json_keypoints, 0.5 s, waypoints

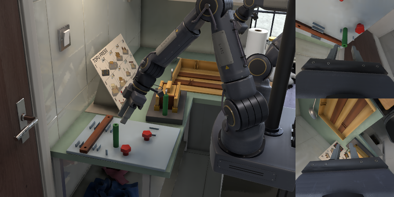R 251 -432 1114, 50 -16 -85, -68 54 -50, 29. L 495 183 940, 40 29 -87, -59 81 0, 45. Base. Camera 2 1231 1598, 32 -84 -45, -93 -37 3
{"right": {"points": [191.0, -413.6, 1216.3, 267.9, -445.7, 1126.5, 234.9, -419.2, 1102.1]}, "left": {"points": [447.1, 148.3, 1044.6, 476.5, 209.3, 940.4, 514.4, 157.1, 940.5]}, "base": [0.0, 0.0, 0.000]}

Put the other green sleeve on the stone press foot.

{"right": {"points": [191.1, -413.5, 1216.3, 268.0, -445.6, 1126.5, 235.0, -419.2, 1102.1]}, "left": {"points": [469.0, 162.7, 998.5, 498.4, 223.7, 894.3, 536.3, 171.4, 894.4]}, "base": [-0.1, 0.1, 0.000]}
